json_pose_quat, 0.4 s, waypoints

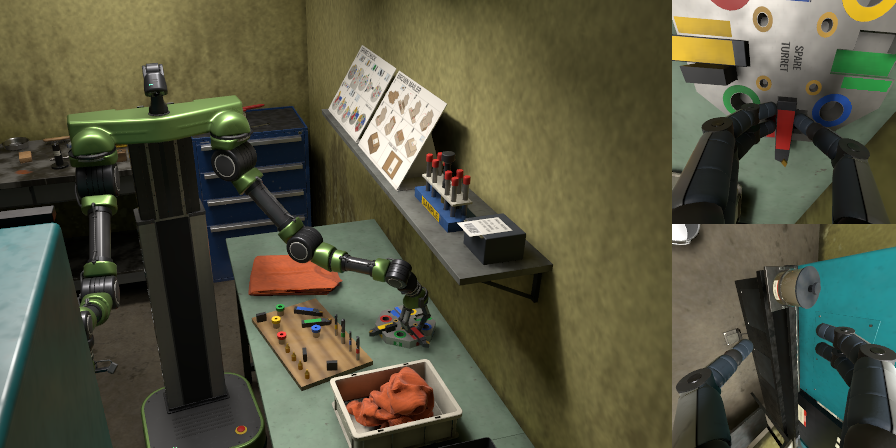R 777 -342 229, 67 -7 -74, 73 -7 67, 70, tips 0 -44 146, 12 43 147, -12 43 147. L 530 702 47, 7 -4 -100, -4 100 -5, 18, tips 0 20 145, 12 -16 146, -12 -16 147. Base. Camera 2133 -184 1386, -83 31 -46, 36 93 -1
{"right": {"position": [0.777, -0.342, 0.229], "rotation": [0.271, 0.690, 0.627, 0.240], "gripper": 0.070, "thumb": [0.000, -0.044, 0.146], "index": [0.012, 0.043, 0.147], "middle": [-0.012, 0.043, 0.147]}, "left": {"position": [0.530, 0.702, 0.047], "rotation": [0.037, -0.023, 0.999, -0.023], "gripper": 0.018, "thumb": [0.000, 0.020, 0.145], "index": [0.012, -0.016, 0.146], "middle": [-0.012, -0.016, 0.147]}, "base": [0.000, 0.000, 0.000]}

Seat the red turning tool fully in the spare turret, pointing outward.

{"right": {"thumb": [0.000, -0.045, 0.146], "index": [0.012, 0.044, 0.147], "middle": [-0.012, 0.044, 0.147]}, "left": {"gripper": 0.023, "thumb": [0.000, 0.021, 0.145], "index": [0.012, -0.020, 0.146], "middle": [-0.012, -0.019, 0.147]}}
